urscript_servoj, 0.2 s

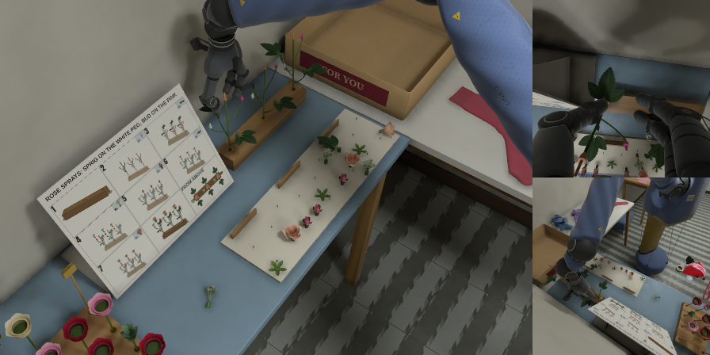R joints -20 126 -40 71 -32 47 -124, 464 -1083 178, 2 -5 -100, -81 -59 1, 43, tips 0 -34 177, 15 32 178, -15 32 178. Torso joints 622. Base. Camera 730 -60 1183, -22 -58 -78, -94 35 0
servoj([-0.3576, 2.1958, -0.6911, 1.2362, -0.5652, 0.8134, -2.1566])
rq_move(182)
set_thumb([0.000, -0.034, 0.177])
set_index([0.015, 0.032, 0.178])
set_middle([-0.015, 0.032, 0.178])
set_torso([0.622])
set_base([0.000, 0.000, 0.0000])

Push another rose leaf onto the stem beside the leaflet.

servoj([-0.3640, 2.1977, -0.6902, 1.2329, -0.5656, 0.8166, -2.1579])
rq_move(179)
set_thumb([0.000, -0.035, 0.177])
set_base([0.000, 0.000, 0.0002])
